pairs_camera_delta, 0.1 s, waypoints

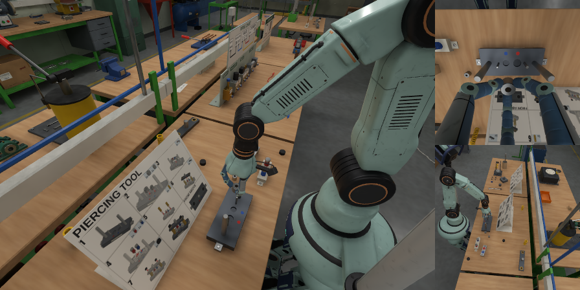R 63 132 660, -5 75 66, -80 37 -47, 21, tips 0 -17 146, 16 10 146, -17 10 146. Base. Camera 704, 4 -75 -66

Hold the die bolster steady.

position x=+1 y=+35 z=-12 rotation rx=+0.8 ry=-18.2 rz=-16.3 grip=-14 thumb thumb_x=+0 thumb_y=+12 thumb_z=-6 index index_x=-15 index_y=-9 index_z=-8 middle middle_x=+16 middle_y=-9 middle_z=-8 | base forward=+1 left=+0 turn_left=+0.0
